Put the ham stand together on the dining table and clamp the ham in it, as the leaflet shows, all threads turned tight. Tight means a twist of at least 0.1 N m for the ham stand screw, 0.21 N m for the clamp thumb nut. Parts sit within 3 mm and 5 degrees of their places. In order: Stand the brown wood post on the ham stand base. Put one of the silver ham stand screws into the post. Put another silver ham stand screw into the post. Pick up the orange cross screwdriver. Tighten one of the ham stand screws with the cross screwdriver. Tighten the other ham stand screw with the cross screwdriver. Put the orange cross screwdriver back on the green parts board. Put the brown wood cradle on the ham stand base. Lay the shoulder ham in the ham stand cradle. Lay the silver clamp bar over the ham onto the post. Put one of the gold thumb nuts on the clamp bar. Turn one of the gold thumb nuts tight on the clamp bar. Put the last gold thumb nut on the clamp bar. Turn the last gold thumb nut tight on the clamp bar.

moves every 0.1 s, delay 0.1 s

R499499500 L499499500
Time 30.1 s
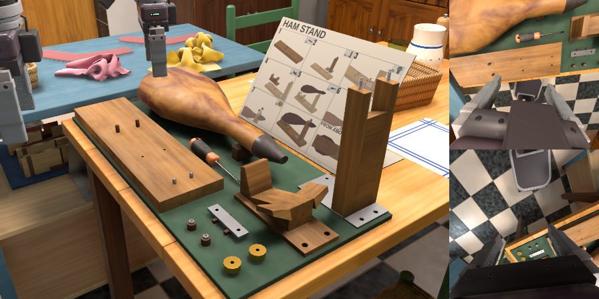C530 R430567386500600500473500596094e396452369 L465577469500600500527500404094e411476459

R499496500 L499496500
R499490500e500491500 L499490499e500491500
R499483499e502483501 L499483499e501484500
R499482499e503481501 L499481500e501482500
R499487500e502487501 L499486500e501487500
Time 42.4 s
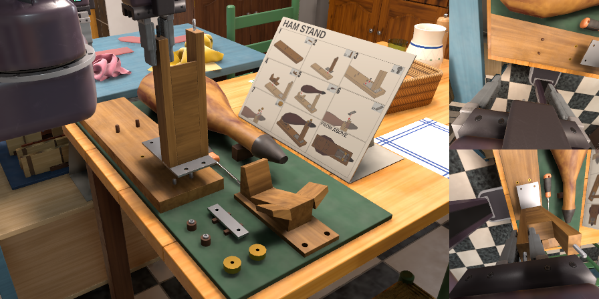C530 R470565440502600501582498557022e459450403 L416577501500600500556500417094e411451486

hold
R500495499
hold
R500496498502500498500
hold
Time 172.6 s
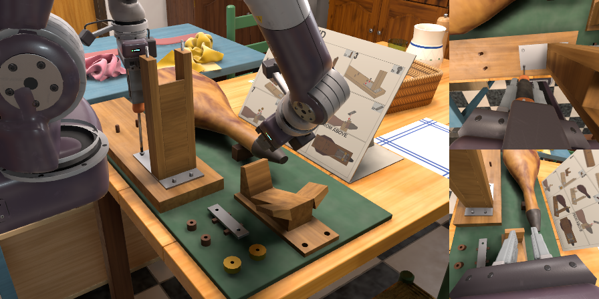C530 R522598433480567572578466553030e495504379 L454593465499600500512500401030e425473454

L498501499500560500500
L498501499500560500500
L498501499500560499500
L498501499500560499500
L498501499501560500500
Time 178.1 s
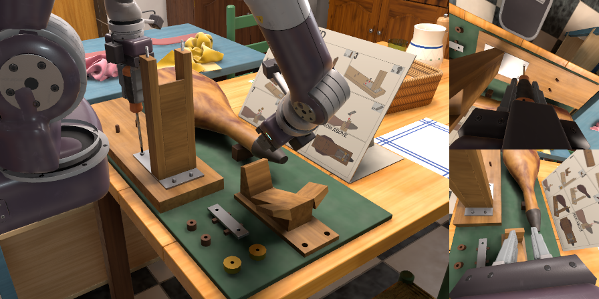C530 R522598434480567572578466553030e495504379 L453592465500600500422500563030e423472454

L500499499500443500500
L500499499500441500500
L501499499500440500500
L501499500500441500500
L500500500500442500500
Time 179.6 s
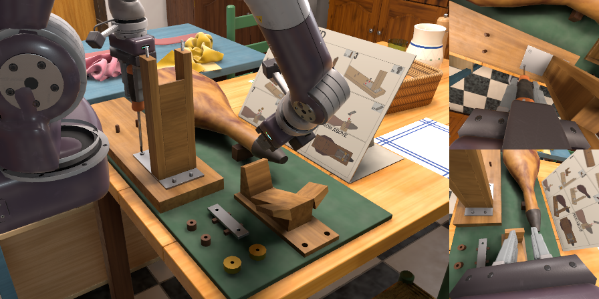C530 R521598434480567572578466553030e495504379 L454593466499600500573500432030e425473455

L499501499500504499500
L500502499500524499500
L500501499500547500500
L500501499500557500500
L499501498500560500500
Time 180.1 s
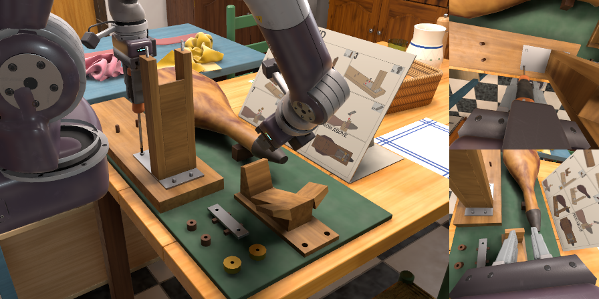C530 R521598433480567572578466553030e495504379 L454593465500600500534500406030e425473455

L499501498500560500500
L498501498500560499500
L498501499500560499500
L498501499500560500500
L498501499500560500500
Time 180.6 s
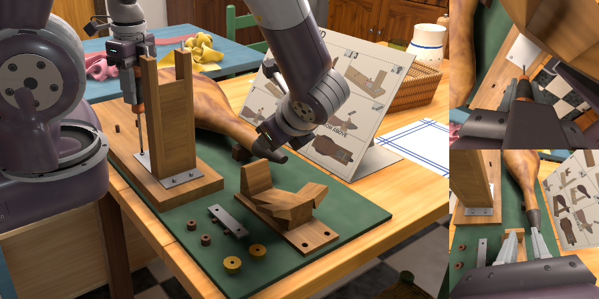C530 R521598433480567572578466553030e495504379 L454593465500600500430500428030e425473454

L498501499501560499500
L497501500500560499500
L498501500500560500500
L498501500500559500500
L498501501500556499500
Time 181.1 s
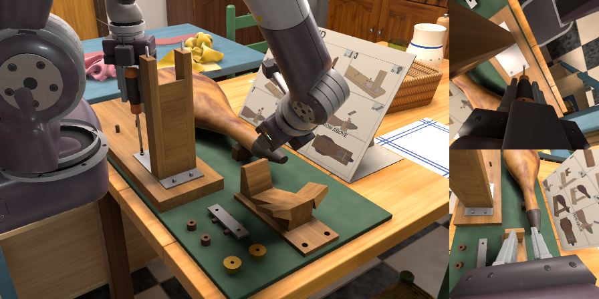C530 R521598434480567572578466553030e495504379 L453593464499600500405500532030e425473454

L498501501500535499500
L499501500501513499500
hold
hold
L499497501
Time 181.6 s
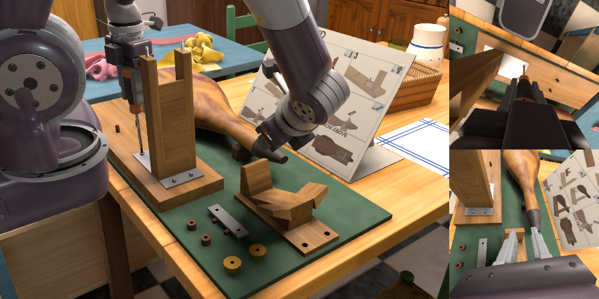C530 R521598433480567572578466553030e495504379 L453593464500600500427500568030e424473454

L499494500500496500500
L500494500500475500500
L500497499500453500500
L500499499500443500500
L501499499500441500500
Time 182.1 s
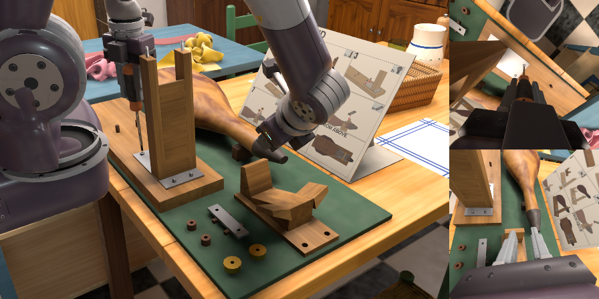C530 R522598433480567572578466553030e495504379 L453592465500600500401500516030e423472453

L501499499500441500500
L500499500500441500500
L500500500500441500500
L500500500500440500500
L500499501500441500500
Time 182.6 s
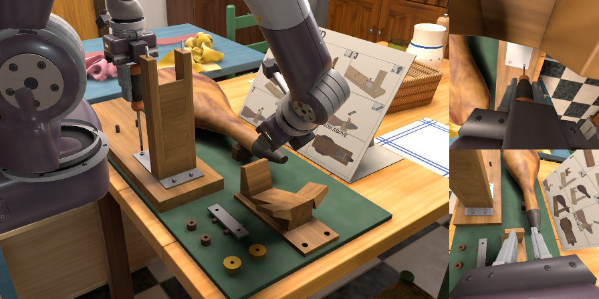C530 R521598433480567572578466553030e495504379 L454592465500600500434500425030e424472454

L500499501500441500500
L499500501500440500500
L499500501500441500500
L499500501500441500500
L499500501500445500500
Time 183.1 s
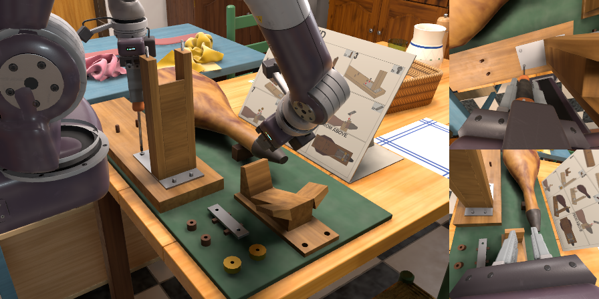C530 R521598433480567572578466553030e495504379 L454592465499600500549500413030e424473454

L498501501500466500500
L499501500500487499500
L499501500
L499501500500504500500
L499502499500525500500
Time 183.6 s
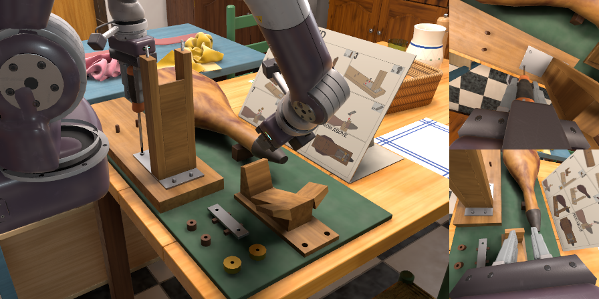C530 R521598433480567572578466553030e495504379 L454593466500600500571500430030e425473455

L500501498500547500500
L500501498500557500500
L499501498500560500500
L498501498500560500500
L498501499500560500500
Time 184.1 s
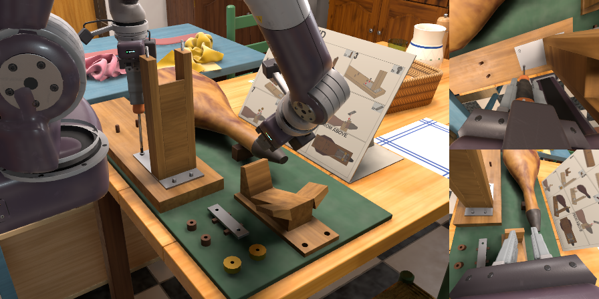C530 R522598433480567572578466553030e495504379 L454593465500600500490500400030e425473454

L498501499500560500500
L498501499500560500500
L497501499500561500500
L497501500500560499500
L497501500500559499500
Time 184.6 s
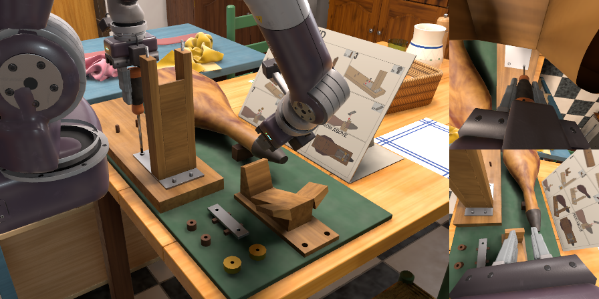C530 R521598433480567572578466553030e495504379 L453593464500600500403500477030e425473454

L498501500501559500500
L498501500501560500500
L498501501500556499500
L498501501500535499500
hold
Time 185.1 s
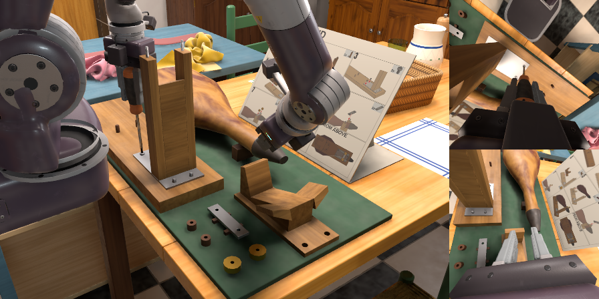C530 R521598433480567572578466553030e495504379 L453593465500600499423500564030e424473454

L499501500501503500500
hold
hold
L499497500
L499494500500496500500
